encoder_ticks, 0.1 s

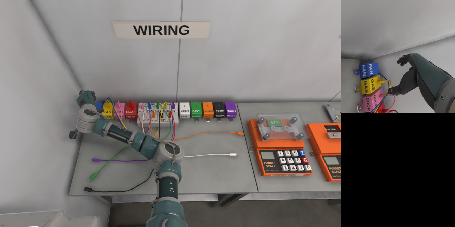R joints 62 5 -70 84 7 -63 23, 662 161 161, 59 -18 -78, 63 71 31, 82, tips 15 -1 125, 24 96 125, 6 96 125, -10 40 66, -22 39 59. Torso joints 687. Base. Camera 114 -176 910, 54 -2 -84, -2 -100 1
2749,2109,1255,3007,2127,1328,2305,82,15,-1,125,24,96,125,6,96,125,-10,40,66,-22,39,59,687,0,0,2048

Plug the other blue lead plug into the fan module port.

2739,2094,1278,2991,2090,1295,2384,62,15,10,125,24,84,125,6,84,125,-10,40,66,-22,39,59,687,0,0,2048
